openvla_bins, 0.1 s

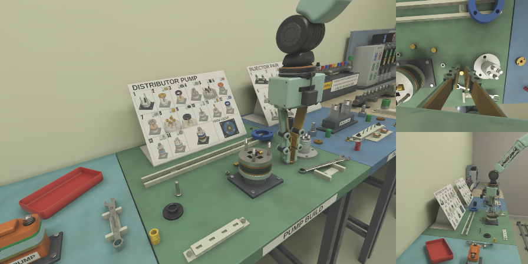R 287 68 604, 9 92 37, 94 -20 26, 14. Base. Camera 344, -9 -92 -37

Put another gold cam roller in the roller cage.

127 121 125 128 128 128 18 128 128 128
